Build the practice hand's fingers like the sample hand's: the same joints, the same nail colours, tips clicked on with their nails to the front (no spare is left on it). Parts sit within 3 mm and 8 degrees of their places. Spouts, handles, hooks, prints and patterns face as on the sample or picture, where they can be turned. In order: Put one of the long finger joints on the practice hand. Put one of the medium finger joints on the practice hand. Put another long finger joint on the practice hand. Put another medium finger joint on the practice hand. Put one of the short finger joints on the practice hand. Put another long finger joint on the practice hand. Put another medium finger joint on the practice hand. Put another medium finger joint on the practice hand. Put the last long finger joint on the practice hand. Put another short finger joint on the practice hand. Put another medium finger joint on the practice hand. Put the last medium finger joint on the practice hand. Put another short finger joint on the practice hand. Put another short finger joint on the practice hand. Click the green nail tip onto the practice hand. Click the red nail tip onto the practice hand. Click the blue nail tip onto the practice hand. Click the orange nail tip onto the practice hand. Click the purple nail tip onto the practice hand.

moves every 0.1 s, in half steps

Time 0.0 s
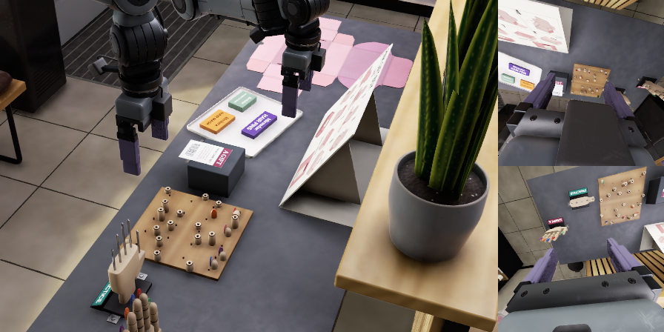C539 R462686486500600500535500594094e396585472 L530698547500600500465500406094e476673613

hold
R496502499500496500500
R490508500500490500500
R481518497500482497500
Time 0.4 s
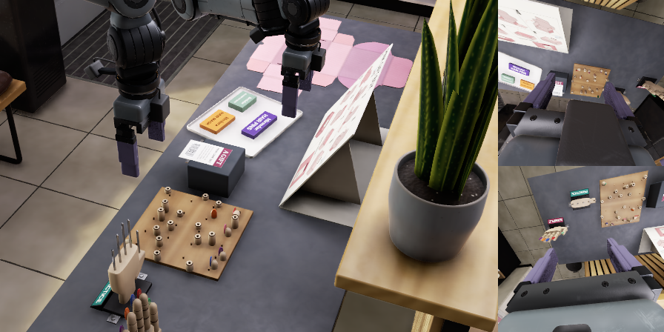C539 R460687486500600500530500595094e395585472 L530698547500600500465500406094e476673613

R473528495498472496460
R467536496498466496460
R464538496500464497460
R464538496501464496500
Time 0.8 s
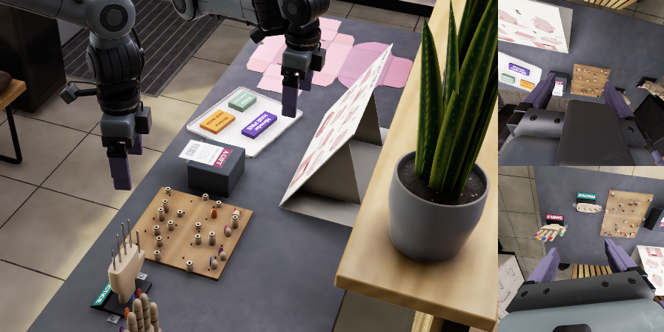C539 R454694485503600500508500600086e388591469 L530698547500600500465500406094e476673613

R467538496501464496460
R467540496500464497460
R467540496500464497470
R467540496501464496500
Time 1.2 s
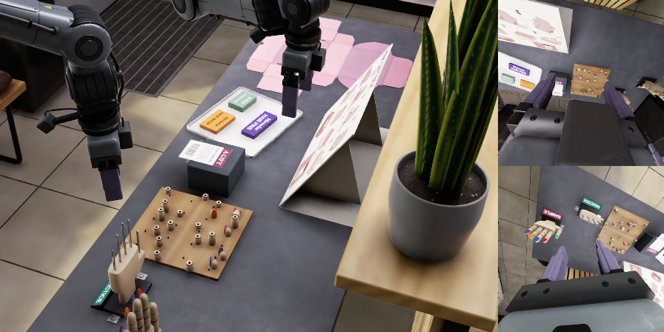C539 R445704484506600502476500597052e379600467 L530698547500600500465500406094e476673613

R467540496501464496500
R468540497501462496500
R469540500501462496500
R469542500501464496500
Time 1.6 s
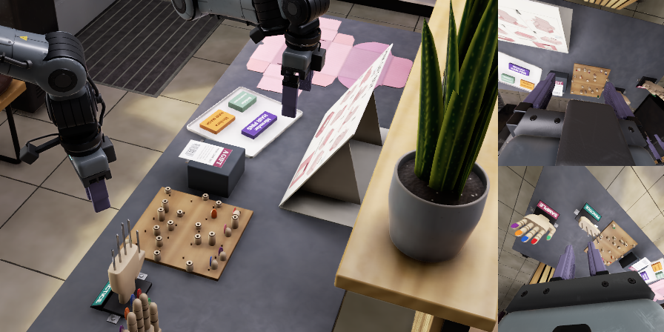C539 R439712483508600505453500588027e368612467 L530698547500600500465500406094e476673613

R468542497501464496500
R468542494501464498500
R470542496503464497500
R477538499503468497500
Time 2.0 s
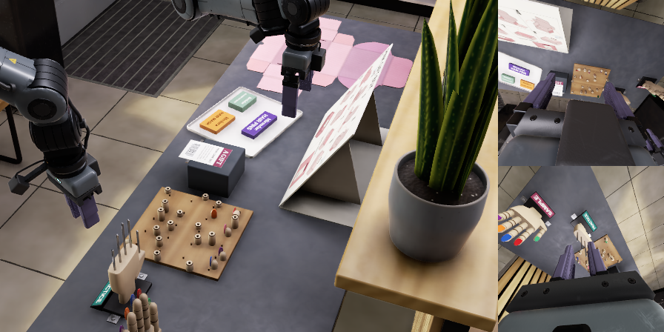C539 R432722483509599509428500570027e367608468 L530698547500600500465500406094e476673613

R483530499501474498500
R490520500501484498500
R496510499501492498500
R497504500500496500500
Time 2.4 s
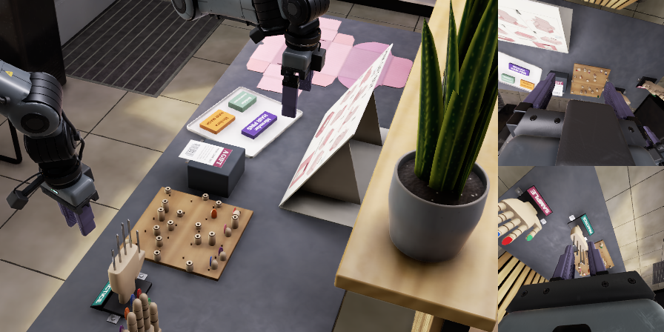C539 R430726483509599511421500561027e367609467 L530698547500600500465500406094e476673613

hold
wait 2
B500501500
B502508500
B505519500
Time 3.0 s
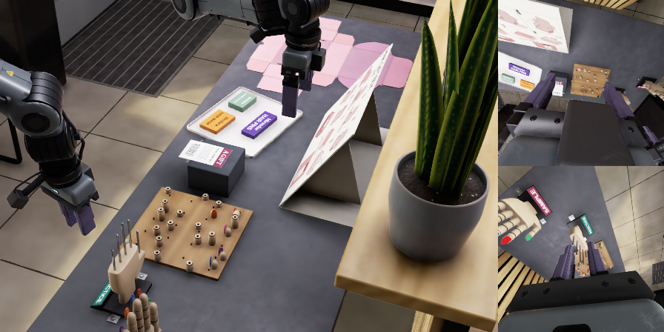C539 R430726483508599511421500561027e368609468 L531698547500600500465500406094e477673614

R505502504 B508532500
B510544500
B512552500
B513557500
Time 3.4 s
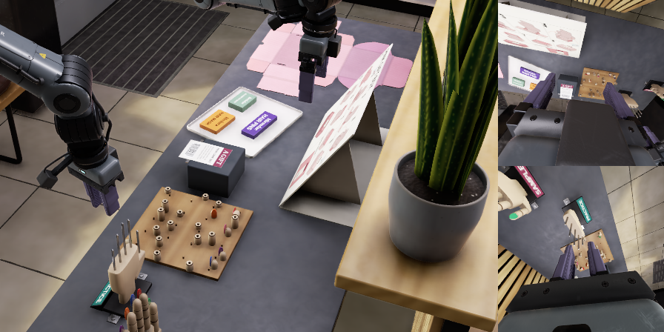C539 R441726499509599511421500561027e378610484 L541698563500600500465500406094e487673630

B514559500
B514559500
B513555500
B512548499
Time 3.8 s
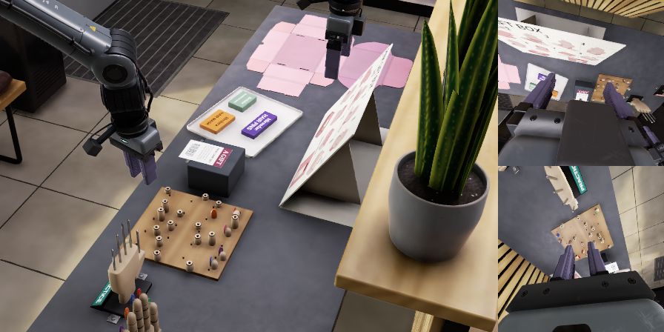C539 R456726521509599511421500561027e393610506 L556698586500600500465500406094e502673652

B510538499
B506527500
B503515500
hold
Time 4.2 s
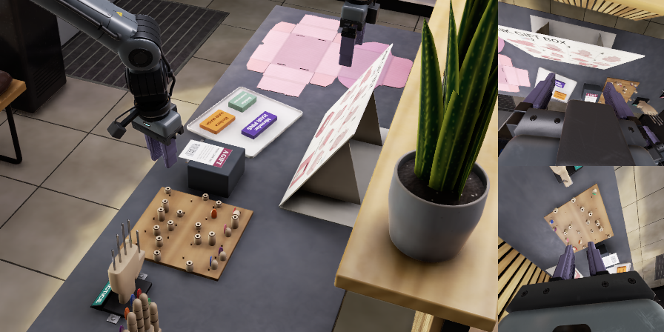C539 R463726533509599511421500561027e400610517 L564698597500600500465500406094e510673663

hold
hold
hold
hold
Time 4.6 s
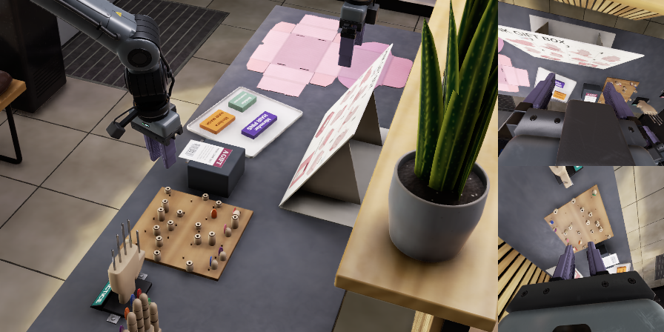C539 R463726532509599511421500561027e400610517 L563698596500600500465500406094e510673662

hold
hold
R498512509499498502500
R494528516497494503500
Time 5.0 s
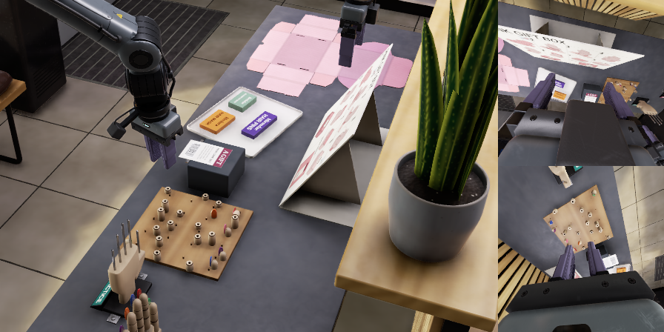C539 R463728533508599510420500560027e400612517 L564698596500600500465500406094e510673663

R493552528493490505500
R489574535489488507500
R488586539489486507500
R488588542488484508500
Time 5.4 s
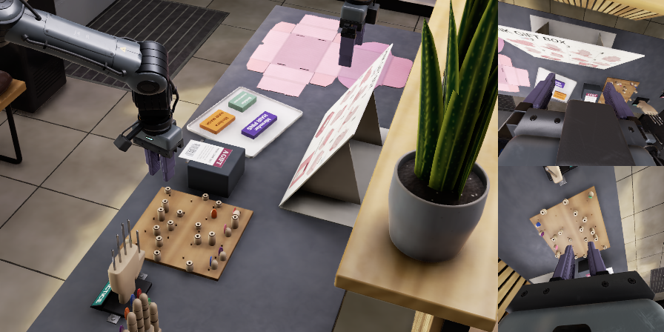C539 R460745541502600504415500552027e396638519 L564698596500600500465500406094e510673663

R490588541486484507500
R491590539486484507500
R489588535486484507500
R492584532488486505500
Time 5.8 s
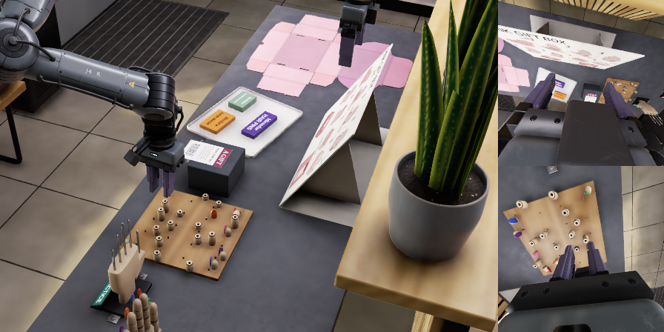C539 R458764549497600494409499541027e397661528 L564698596500600500465500406094e510673663

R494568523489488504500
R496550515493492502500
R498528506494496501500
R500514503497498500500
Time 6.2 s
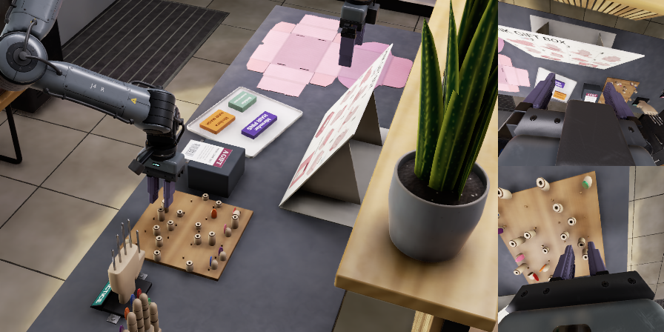C539 R457774552495599489407500536027e398670533 L564698596500600500465500406094e510673663

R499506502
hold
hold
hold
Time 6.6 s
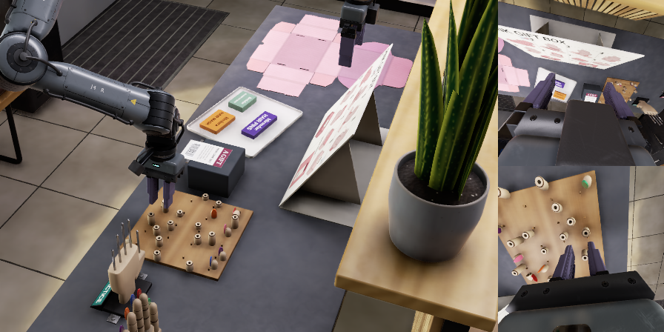C539 R457775552495599489407500536027e398671533 L564698596500600500465500406094e510673663

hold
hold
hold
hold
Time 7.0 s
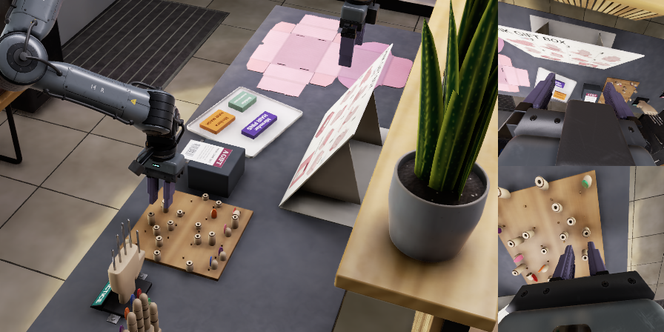C539 R457775552495599489407500536027e398670533 L564698596500600500465500406094e510673663

hold
R491504492
R482508485
R474514481
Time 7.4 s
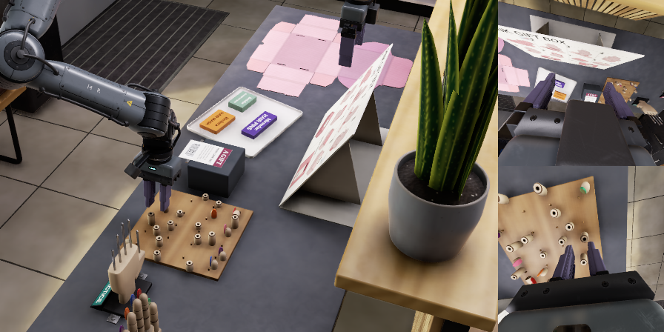C539 R455775551495599489407500536027e397669532 L564698596500600500465500406094e510673663

R477518484
R485526490
R494530498
R499522502
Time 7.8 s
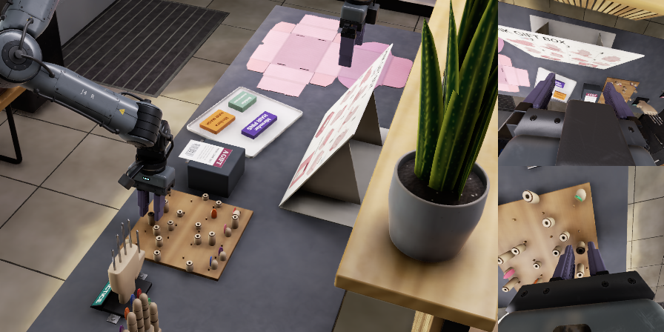C539 R452781549495599489407500536027e395669533 L564698596500600500465500406094e510673663

R502510501
R501504498
hold
hold
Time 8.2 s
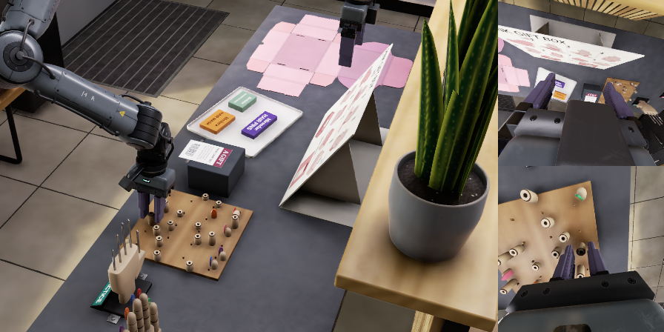C539 R452782548495599489407500536027e395670533 L564698596500600500465500406094e510673663

R500500500500498500473
hold
hold
hold
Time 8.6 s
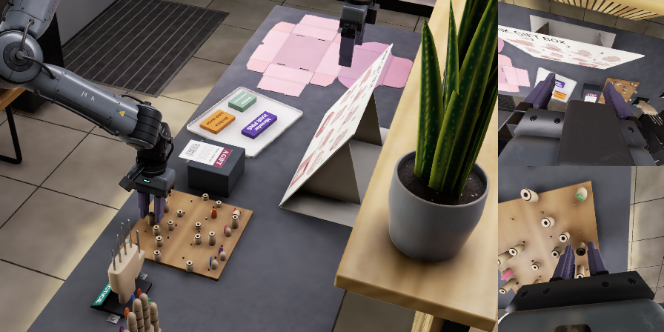C539 R452782548495599489406500535025e395669533 L564698596500600500465500406094e510673663

hold
hold
R500498500
R500484500
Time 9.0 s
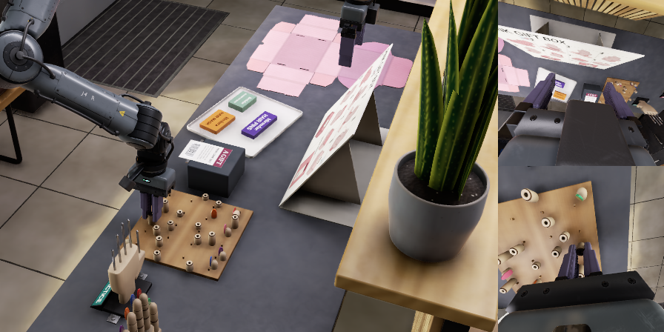C539 R452782548496599489406500535015e395669533 L564698596500600500465500406094e510673663

R498466496
R498444480
R498428462
R497422441
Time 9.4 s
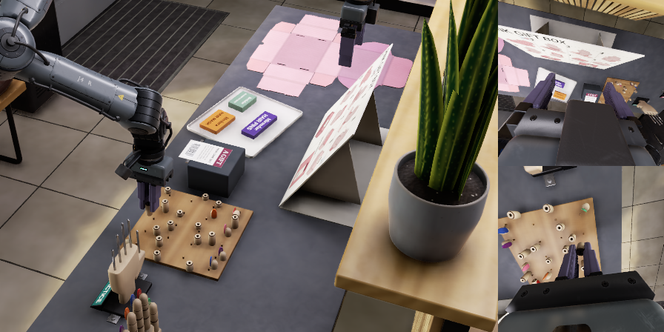C539 R452768543496599489406500535015e394661528 L564698596500600500465500406094e510673663

R496426429
R495432421
R496438417
R496444414
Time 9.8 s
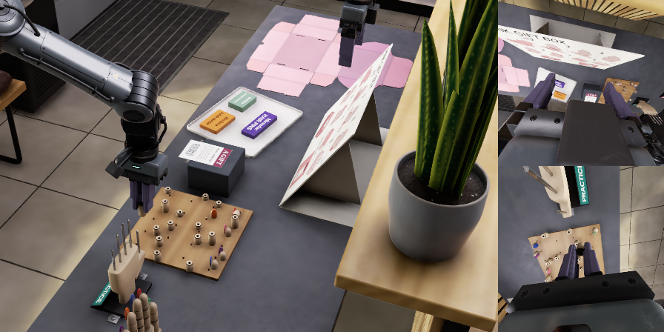C539 R451753525496599489406500535015e395642520 L564698596500600500465500406094e510673663

R496450417
R498466428
R498482443
R498496467
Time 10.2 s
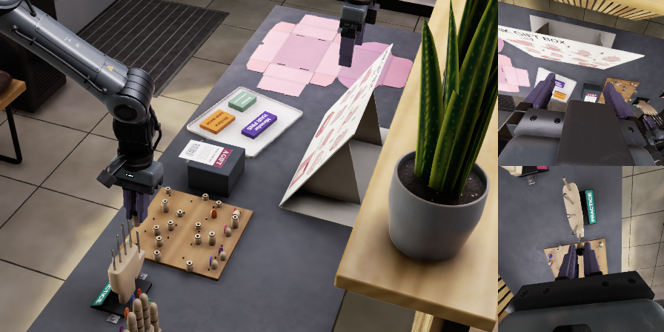C539 R450747510495599489406500535015e397630518 L564698596500600500465500406094e510673663

R500504484
hold
hold
hold
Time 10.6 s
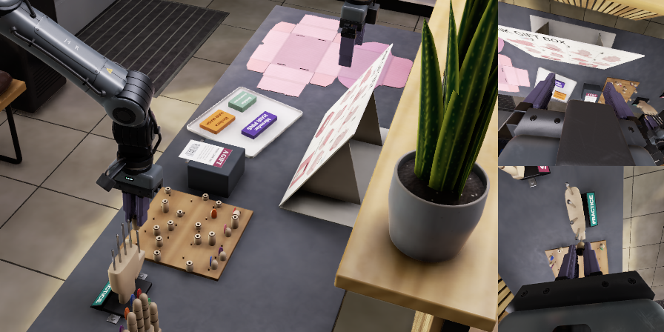C539 R450748509496599489406500535015e397631518 L564698596500600500465500406094e510673663

R500508500
R500514500
R500520500
R500528500
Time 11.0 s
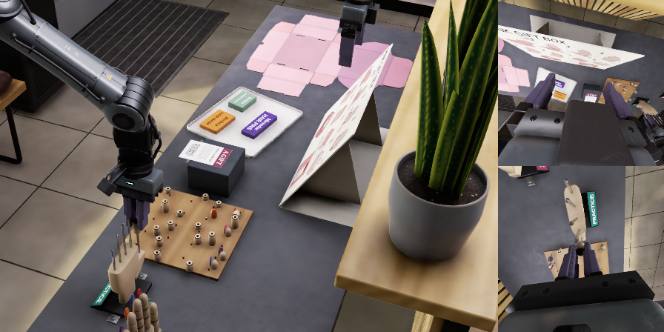C539 R450751509496599489406500535015e396634518 L564698596500600500465500406094e510673663

R499546502
R499558502
R500556500
R500546500
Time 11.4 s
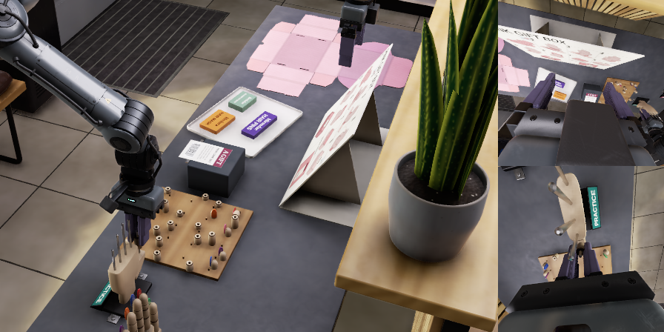C539 R450763509495599489406500535015e396645521 L564698596500600500465500406094e510673663

R500530500
R500516500
hold
hold
R500504500500502500512
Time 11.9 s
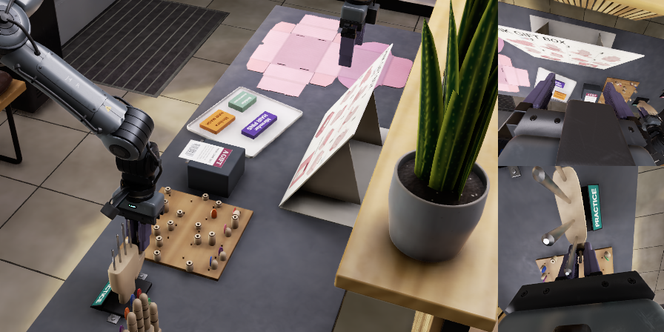C539 R450766509495599489406500535015e396649522 L564698596500600500465500406094e510673663

hold
hold
hold
hold
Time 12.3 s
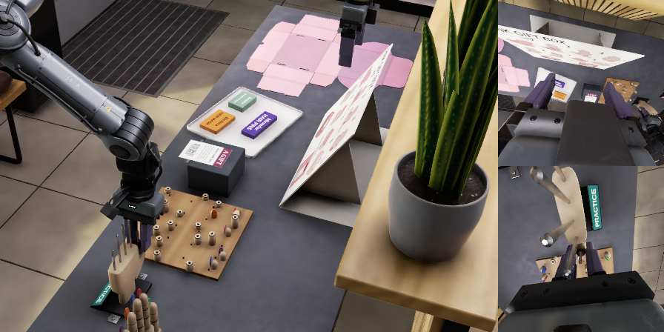C539 R450766509495599489407499536027e396650522 L564698596500600500465500406094e510673663

hold
R500496500
R500482500
R500466500
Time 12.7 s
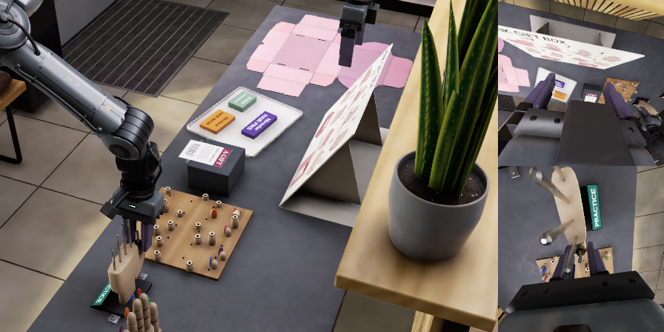C539 R450765509495599489407500536027e396648522 L564698596500600500465500406094e510673663

R500448497
R500440500
R505450509497500500500
R513472519493500502500
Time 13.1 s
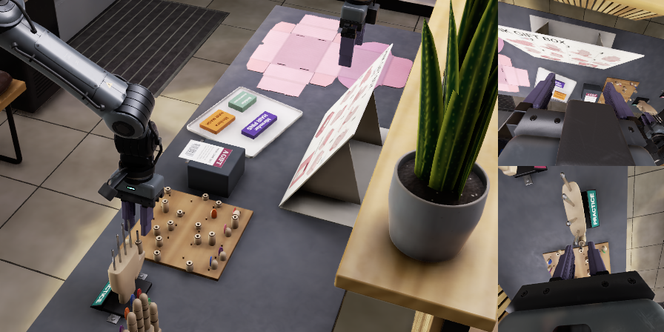C539 R451753510495599488407500536027e396638519 L564698596500600500465500406094e510673663

R521508531489500504500
R526542537485500506500
R523570535481500507500
R521580528481498507500
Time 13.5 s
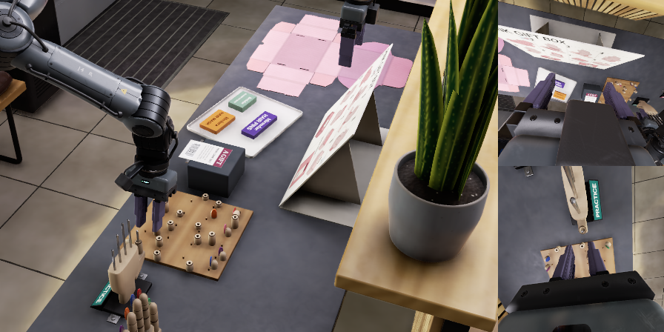C539 R455761517491597477407500536027e398654524 L564698596500600500465500406094e510673663

R513572519484498507500
R506556508486500504500
R502534501490500502500
R498516499496500502500
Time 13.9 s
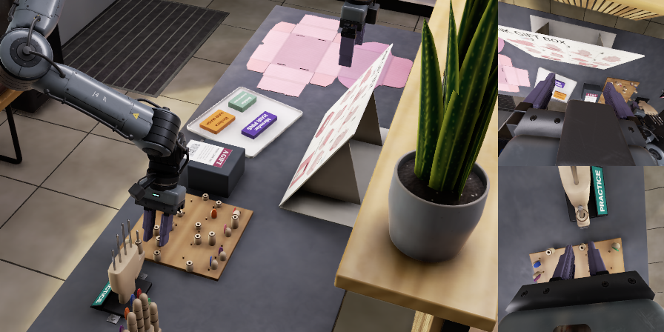C539 R457773520488594467406500535027e402667530 L564698596500600500465500406094e510673663

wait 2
R500500500
hold
R500502500
R500516500
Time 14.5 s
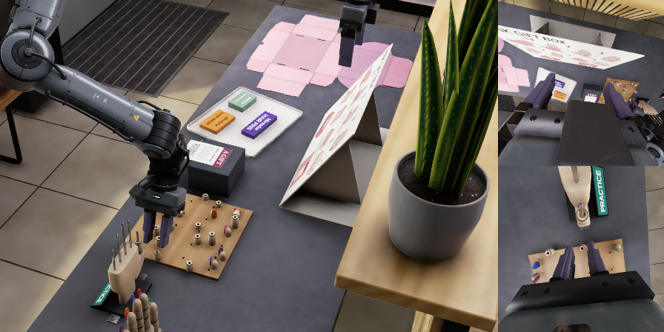C539 R457774519487593467406500535027e402668530 L564698596500600500465500406094e510673663

R500532500
R502542501
R502544501
R500534500
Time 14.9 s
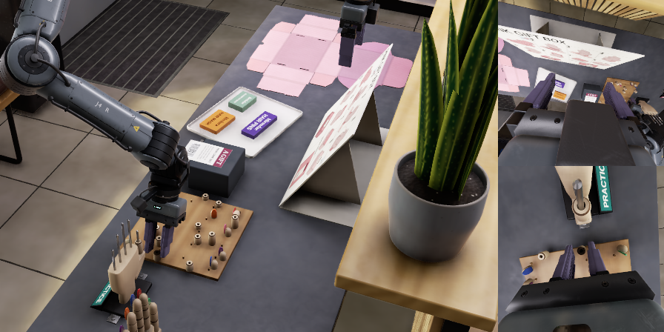C539 R457782519487593467406500535027e404672532 L564698596500600500465500406094e510673663

R500518500
hold
hold
R500500500500500500473
hold
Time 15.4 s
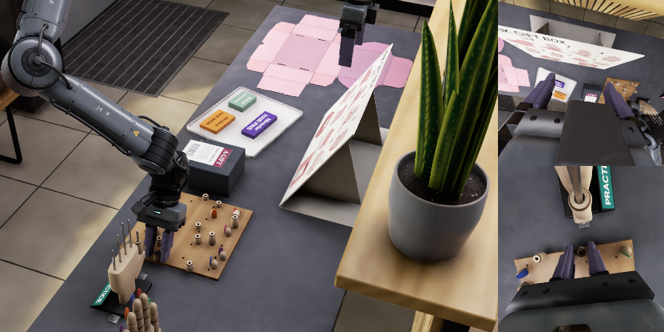C539 R457785519487593467406500535027e404673533 L564698596500600500465500406094e510673663

hold
hold
hold
hold
R500498500
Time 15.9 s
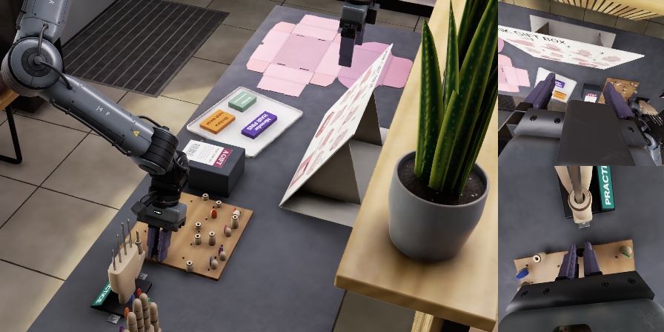C539 R457785519487593467406500535015e404673533 L564698596500600500465500406094e510673663

R500486500
R500468500
R497444497
R495422496
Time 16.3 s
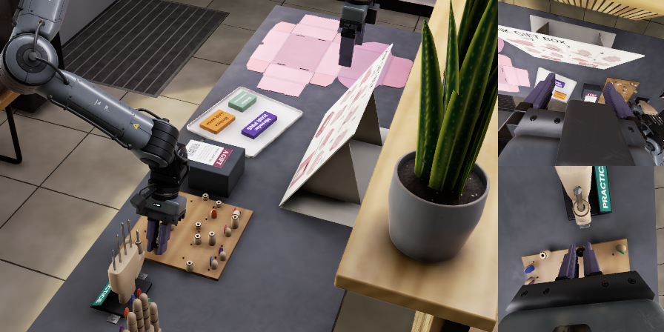C539 R457780519488593467406500535015e402669531 L564698596500600500465500406094e510673663

R493408489
R488406483
R482412475
R476422467
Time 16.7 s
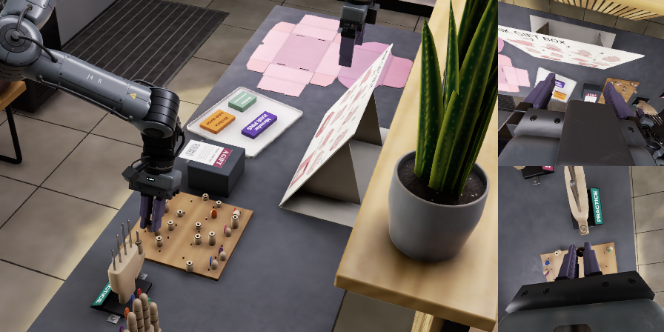C539 R455757516488593467406500535015e399657525 L564698596500600500465500406094e510673663

R475448464
R477474465
R485494477
R492502488
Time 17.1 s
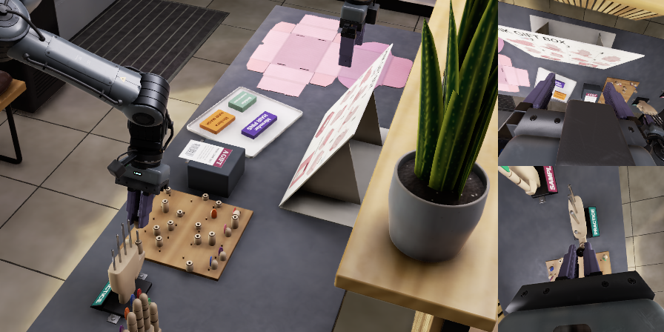C539 R450750509487593467406500535015e397646521 L564698596500600500465500406094e510673663

hold
R498500499
hold
hold
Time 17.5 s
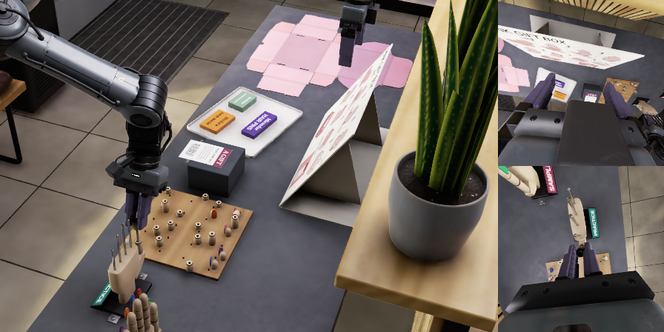C539 R450750508487593467406500535015e397645521 L564698596500600500465500406094e510673663

R500506500
R500514500
R500520500
R500524500
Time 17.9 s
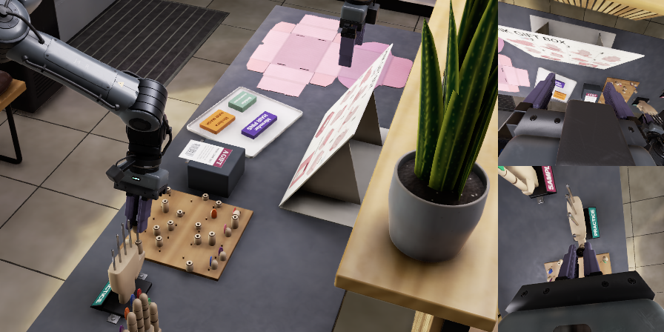C539 R450753508487593467406500535015e397647521 L564698596500600500465500406094e510673663

R500532500
R500534500
R500526500
R500512500498500499500
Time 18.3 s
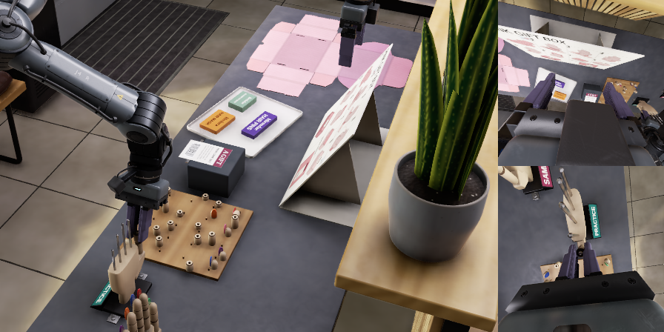C539 R450759508487593467406500535015e397652523 L564698596500600500465500406094e510673663

R500504500
hold
hold
R500502500500500500512
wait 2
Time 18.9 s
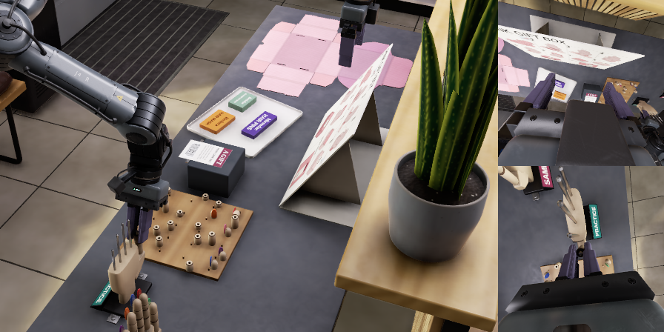C539 R450760508487593466406500535015e397652523 L564698596500600500465500406094e510673663

hold
hold
hold
R500492500
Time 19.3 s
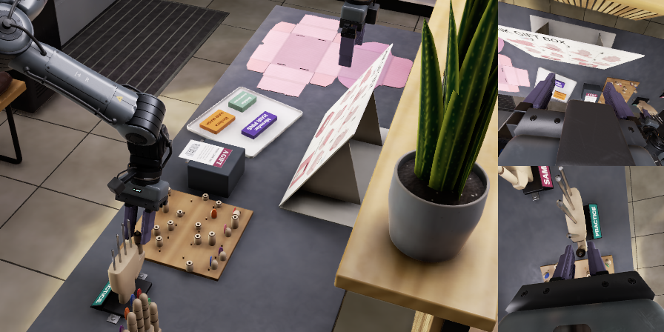C539 R450760508487593466406500535027e397652523 L564698596500600500465500406094e510673663

R500478500
R502468501
R500464503
R501474514504500498500
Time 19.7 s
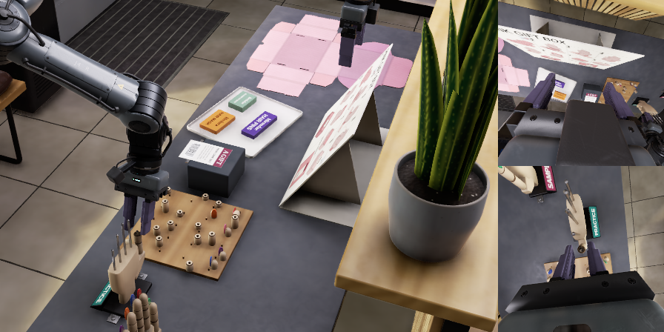C539 R450753509488593466406501535027e396648522 L564698596500600500465500406094e510673663

R504492532507500498500
R510510557511500496500
R515526580515500494500
R516536591518500494500
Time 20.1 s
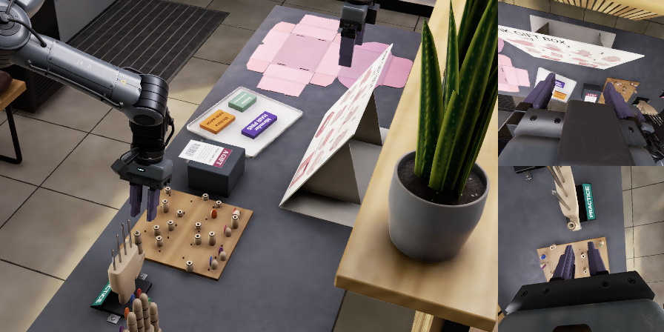C539 R452756523491597476406500535027e396650522 L564698596500600500465500406094e510673663

R517540595518500494500
R517542595518500494500
R517544592518500494500
R515544588518500494500
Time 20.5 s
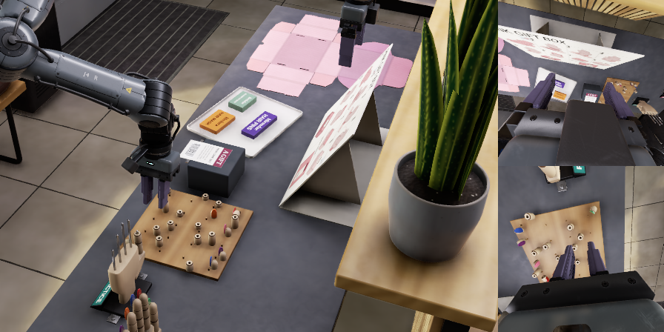C539 R456766544495599489406500535027e396661527 L564698596500600500465500406094e510673663

R515544585516500493500
R514540571515500494500
R511532553512500495500
R507520532
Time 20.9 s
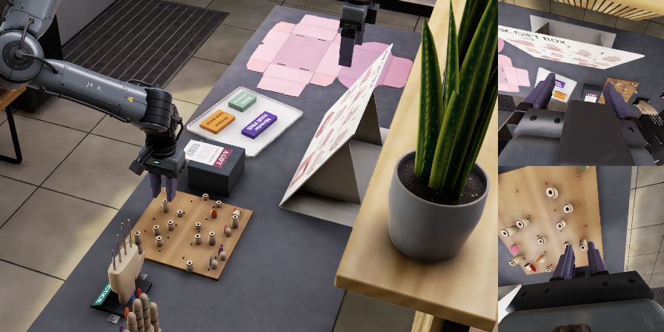C539 R459774558500600499406500535027e396669533 L564698596500600500465500406094e510673663

R500512516504500498500
R501506506
hold
hold
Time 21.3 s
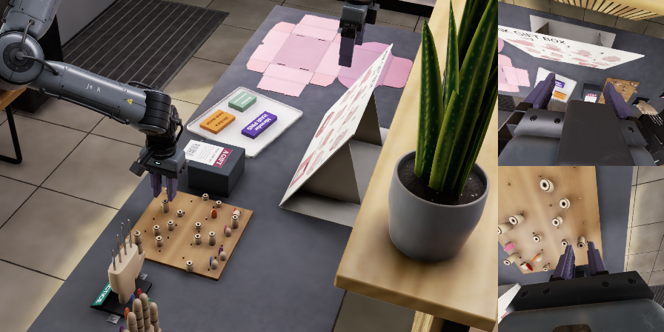C539 R459775559500600500406500535027e396670534 L564698596500600500465500406094e510673663

R500512500
R500522500
R500528500
R500530500
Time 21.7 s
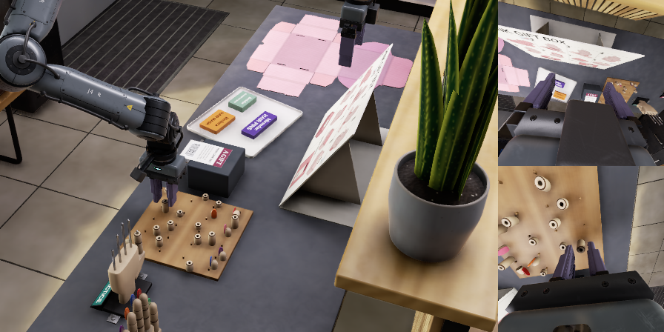C539 R459779559500600500406500535027e396672535 L564698596500600500465500406094e510673663

R500522500
R500512500
hold
hold
R500500500500500500473
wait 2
